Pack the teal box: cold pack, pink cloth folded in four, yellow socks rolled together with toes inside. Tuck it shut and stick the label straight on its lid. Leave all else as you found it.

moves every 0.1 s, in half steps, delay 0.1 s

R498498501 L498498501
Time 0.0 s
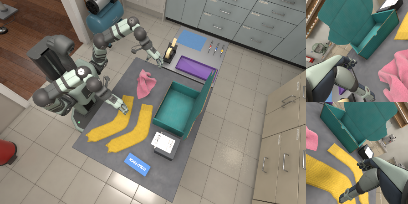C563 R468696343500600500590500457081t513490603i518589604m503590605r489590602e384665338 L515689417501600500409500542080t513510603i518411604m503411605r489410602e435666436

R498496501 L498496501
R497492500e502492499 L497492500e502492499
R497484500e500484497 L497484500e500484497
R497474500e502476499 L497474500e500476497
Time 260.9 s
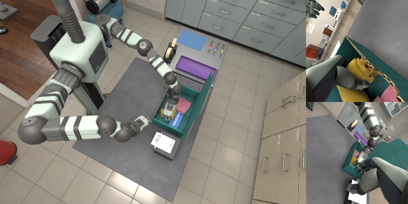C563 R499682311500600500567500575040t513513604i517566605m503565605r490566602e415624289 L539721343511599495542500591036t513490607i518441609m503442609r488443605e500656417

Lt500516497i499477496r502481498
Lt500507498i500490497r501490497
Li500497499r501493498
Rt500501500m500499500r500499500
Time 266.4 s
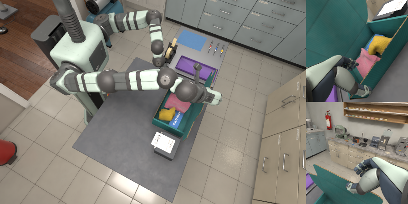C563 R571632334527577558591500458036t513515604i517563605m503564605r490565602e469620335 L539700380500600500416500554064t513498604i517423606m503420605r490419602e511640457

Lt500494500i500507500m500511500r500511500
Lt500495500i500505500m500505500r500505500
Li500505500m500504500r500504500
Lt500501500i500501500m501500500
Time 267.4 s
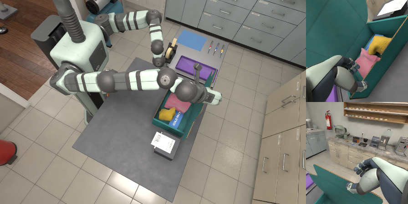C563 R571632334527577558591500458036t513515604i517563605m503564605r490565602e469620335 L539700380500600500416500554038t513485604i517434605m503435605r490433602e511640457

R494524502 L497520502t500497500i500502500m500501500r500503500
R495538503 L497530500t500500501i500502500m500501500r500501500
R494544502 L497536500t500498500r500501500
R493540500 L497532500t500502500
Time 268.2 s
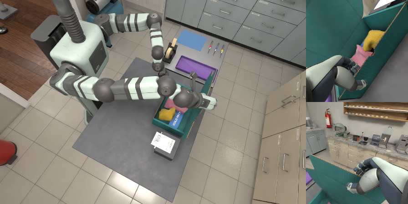C563 R571643334527577558591500458033t513516604i517562605m503562605r490563602e467621326 L539710379500600500416500554030t513481605i517439605m503438605r490438602e512645457

Rt500503500i500496500m500495500r500496500 Lt500496500i500505500m500504500r500505500
Rt500503500m500495500r500496500 Lt500496500i500505500m500504500r500505500
Rt500503500i500496500m500495500r500496500 Lt500496500i500505500m500504500r500505500
Rt500503500i500496500m500495500r500496500 Lt500496500i500505500m500504500r500505500
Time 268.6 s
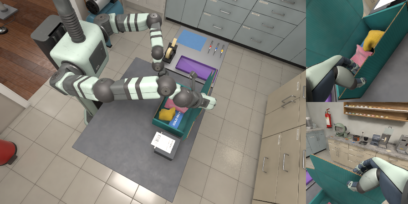C563 R571643334527577558591500458023t513520604i517557605m504555605r490558602e467621326 L539710380500600500416500554019t513476605i517445605m503443605r490445602e512645457

Rt500503500m500495500r500496500 Lt500496500i500505500m500504500r500505500
Rt500503500i500496500m500495500r500496500 Lt500496500i500505500m500504500r500505500
Rt500504500i500496500m500495500r500496500 Lt500495500i500505500m500504500r500505500
Ri500496500m500495500r500496500 Lt500495500i500505500m500504500r500505500
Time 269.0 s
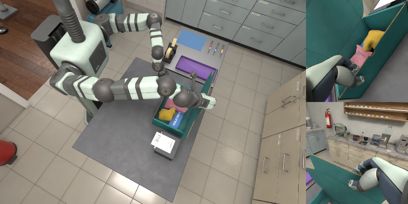C563 R571643334527577558591500458015t513523604i517553605m504549605r490553602e467621326 L539710379500600500416500554009t513472605i517451605m503448605r490451602e512645457

Rt500504500i500496500m500495500r500496500 Lt500495500i500506500m500504500r500505500
Rt499504500i500496500m500495500r500496500 Lt500495500i500501500m500505501r500504500
Rt499504500i500496500r500496500 Lt500500499m500505500
Rt500504500i500496500r500496500 Lm500505500
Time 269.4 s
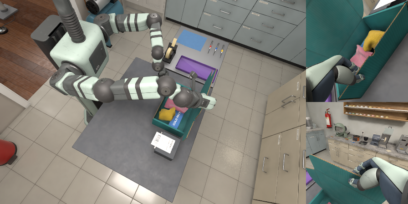C563 R571643334527577558591500458005t513528604i517548605m503543606r490548602e467621327 L539709379500600500416500554001t513468605i517455606m503453605r490457602e512645457

Rt500499500i500496500m500499499r500496500 Lt500493498i500507498m500500499r500504500
Rt500502500i500499500m500498499r500495500 Lt501486496i500510497m500501498
Rt501508498i500498499m500497499r500494500 Lt501481494i499512496m500502498r500503499
Rt501514495i500495497m500495498 Lt501482493r501504498
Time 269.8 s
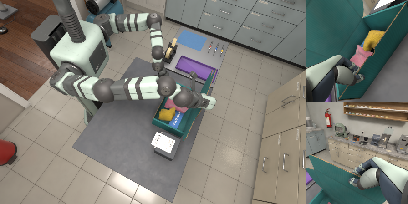C563 R571643334527577558591500458002t513528605i517544605m503542606r490543602e467621327 L539709379500600500416500554000t513467605i518455606m503456605r489459603e512645457

R494502502499500498500t501516494i500494497m500494497r501497499 Li499512495
R487504506495500489500r501495498
R480502509491500480500m501493497e466522424 L498500501
R471502511488500472500i499495498r501496498e458534412
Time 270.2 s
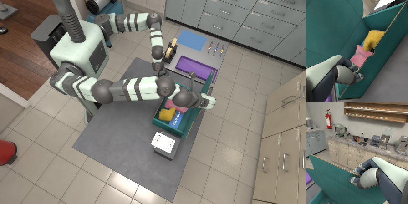C563 R571643334529577557591497458000t513531604i518542604m502542606r489541603e465621322 L539709380500600500416500554000t513466605i518455606m503456605r490459603e512645457

R469506512483500465500r501496498
R464510515481500459500m501494497
R463518516481500455500
R463526516478500452500
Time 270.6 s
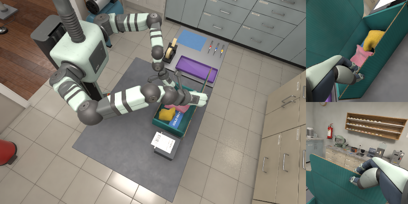C563 R565644336547573549587470461000t513532604i517543604m503541606r490540602e454628304 L539709380500600500416500554000t513466605i519455606m503456604r490459603e512645457

R466534514478500452500i500492497
R472544512478500452500t498511496i499490496
R478552511478500454500
R484560509478502454500t495508498i499487495m501493496e498574484
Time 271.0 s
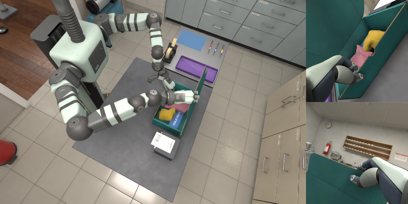C563 R559647339572558539569435468000t517535603i518546606m503541606r490539602e445638294 L539709380500600500416500554000t513466605i519455606m503456605r490459603e512645457

R489564505478502454500t493507498i500489496e515578497
R496574501476502456500t497509496i500490496m501494497r500498499e529582507
R503574498478502459500
R508574494481502467500t498507497i500491497m501493497r501497499 Lr501505497
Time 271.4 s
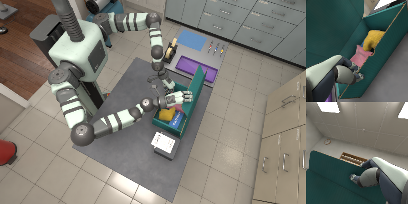C563 R555652341589534531541411480000t517537603i517547606m502544607r489541603e446652292 L539709380500600500416501554000t514466605i519455606m503456605r490459603e512645457

R508558494489502481500t500501500i500495499m501495498r502495498
R505534497495500493500t501501500i500501500m500497498r502494498
Rt502503499i500503500m500497498r501494498
Rt502503499i500504500m500497498r501494497
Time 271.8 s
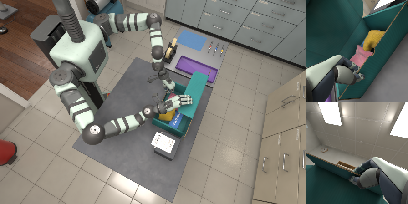C563 R556660341594520527524404489002t515532604i517545605m502547608r488549605e450661295 L539710380500600500416500554000t514467605i519456606m503456604r490459602e512645457

Rt502502499m500497499r501494497
Rt501500499i500504501m501499498r501495497
Rt500495499i500506500m500505499r501500497
Rt499488500i500508500m501510498r501506497
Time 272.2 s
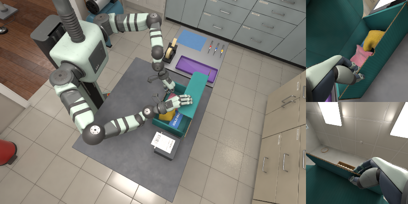C563 R556660341594520528524404489005t516532604i517549606m502549608r488550605e450661295 L539709380500600500416500554000t514467605i519456606m503456604r490459602e512645457

Rt498486501i500508500m501508496r502509496
Rt498491501m501509496r501507496
Rt498497501m501506497r501503497
R498502501501500502500t499501500m501503499r500501499
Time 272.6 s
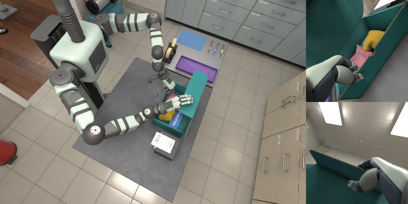C563 R556661340594521528525404489027t514519604i517558606m503559604r490560601e450661295 L539709380500600500416500554000t514467605i519456606m503456604r490459602e512645457

R487492506505500511500t499498500i500504499m500501501r500502502
R475480513509500520500t499496500i500505500m500501502r499503502
R455472519511500522500i500504500
R440472525509500520500 Lt500486495i498510496r500503498
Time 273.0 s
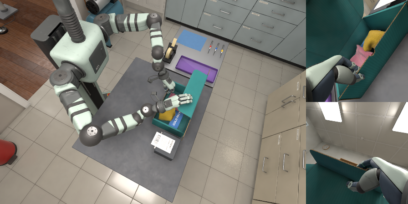C563 R554660341592528528533407485032t513518604i517562605m504563604r490563601e447657293 L539709380500600500416500554000t514467605i519456606m503456604r490459602e512645457

R435476516510500518500t500499500 Lt500495499i499504499m500501500r500501499
R436482496511500516500 Lt500501500i501500500m500499500r501500500
R442494460516500516500 Li501499500r500499500
R448504426518500515500 Lt500501500i500499500m500499500r500499500
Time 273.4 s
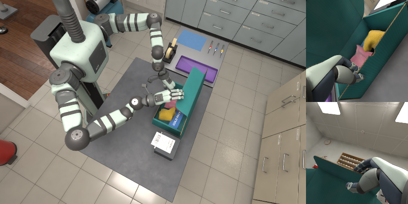C563 R541655344587538530545414478036t513515605i517564606m504564605r489565602e437651288 L539709379500600500416500554000t514468605i519455606m503456605r490458602e512645457

R451510410520500515500m500499500r501499500 Li500496501m500498500
R452510407520500515500 L497498502t500502499i500496499m500497500r500497500
R453512408520502515500r500498500 L498482501t500505499i500494498m500493500r500494500
R456510409521502517500 L500462503t499508499i499490499m500490501r500490500
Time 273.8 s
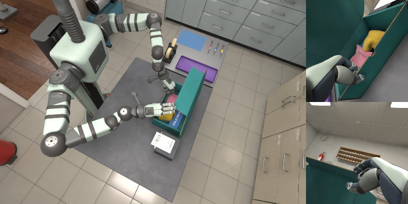C563 R531657326583542536554423466036t513515605i517564606m504564605r490565602e416651282 L539709379500600500416500554003t514470605i519454607m503454604r490457602e512645457

R472512407527502520500 L503444508496498501500t499510500i499487500m500488501r500488500
R494518409532502524500 L511432516491496501500t499510500i499488500m500488500r500486500e496478525
R534522423537502528500 L534432537479494505500t500509500i500491500m500491500r500491500e494496565
R568526440539504531500 L553438558464490508500i500495500m500495500r500492500
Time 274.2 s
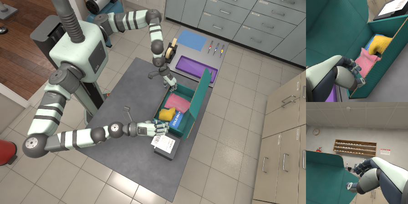C563 R525661306577546544563440451036t513515605i517564606m504564605r489564602e403652282 L540699380500600497415501553026t513479605i518441605m503441605r490444602e511640460

R588526458539504531500e591482504 L565444574454486511500t500503500
R588524465537504528500 L565444579451486510500
R568520472529502521500 L563446576453486509500
R546512478520502515500 L564446570453486509500
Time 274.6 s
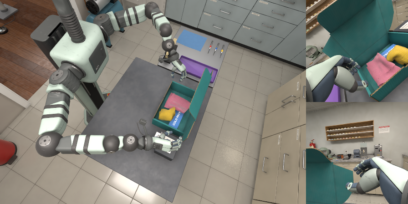C563 R541667296568548556572471437036t513515605i517564606m504564605r489564602e418649283 L553686393494594467411510544036t513485604i518436605m503436605r490436602e508644483

R521506488510502508500 L571450555451486510500
R505500497504502502500 L583454542450486508500
L593466518454486508500e509532489
R498498501 L598474497459488507500e525532458
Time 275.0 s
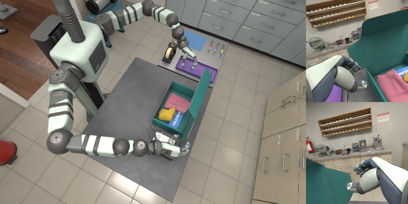C563 R547668292565547560573483434036t513515605i517564606m504564605r489564602e426647284 L568675404493576436406517530036t513485605i518436605m503436605r490436602e503650495

L595480479461488508500
L592482474466488507500
L573484478473492504500
L551488486481494504500
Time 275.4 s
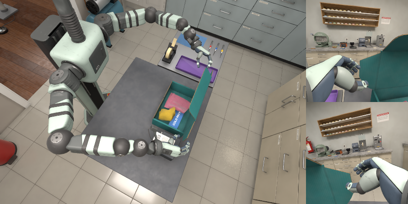C563 R547669292565547560573483434036t513515605i517564606m504564605r489564602e426647284 L589670401495555417403517517036t513485605i518436605m503436605r490436602e508655484

L524494496490496502500
hold
hold
hold
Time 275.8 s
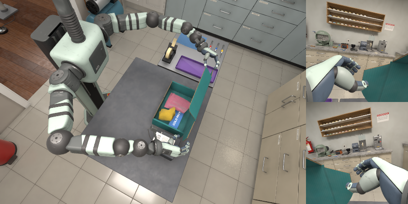C563 R547668292565547560573483434036t513515605i517564606m504564605r489564602e426647284 L596668398497547412402517513036t513485605i518436605m503436605r490436602e510655476

hold
hold
R501498502
R501498502
R501498502
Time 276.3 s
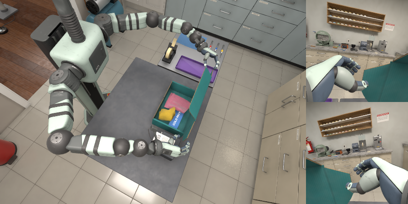C563 R547668292565547560573483434036t513515605i517564606m504564605r489564602e426647284 L596668398497547412402517513036t513485605i518436605m503436605r490436602e510655476

hold
hold
hold
R504504509 L496504491
R513510518 L495510479
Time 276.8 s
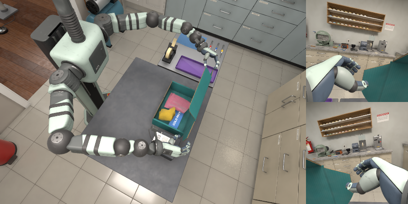C563 R548668292565547560573483434036t513515605i517564606m504564605r489564602e426647284 L596668398497547412402517512036t513485605i518436605m503436605r490436602e510655476

R522516524 L495516469
R526518526 L495518465
R523516526 L493518466
R517514520500500500500t500502500i500497500m500498500r500499500 L493514473499498498500t500497500i500502500m500502500r500502500
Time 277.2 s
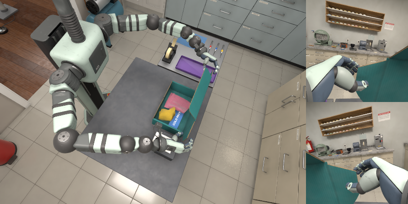C563 R553672297565547560573483434036t513515605i517564606m504564605r489564602e431648286 L596672391497547412402517513036t513485605i518436605m503436605r490436602e511657473

R506508513t500505500i500494500m500495500r500495500 L495506486t500494500i500505500m500505500r500505500
R499500506t500505500i500494500m500495500 L496500498
Rt500505500i500494500m500495500r500495500 Lt500495500i500505500m500505500r500505500
Rt500504500i500493500m500495500r500495500 Lt500496500i500505500m500505500r500505500
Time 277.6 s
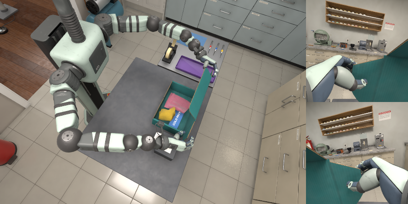C563 R555674299565547560573483434026t513519605i517558606m504559605r489559602e433648287 L596674388498547412402517512027t513480605i518441605m503441605r490440602e511658471

Rt500505500i500494500m500495500r500495500 Lt500496500i500505500m500505500r500505500
Rt500505500i500493500m500495500r500495500 Lt500496500i500505500m500505500r500505500
Rt500505500i500493500m500495500r500495500 Lt500496500i500505500m500505500r500505500
Rt500505500i500493500m500495500r500495500 Lt500495500i500505500m500505500r500505500
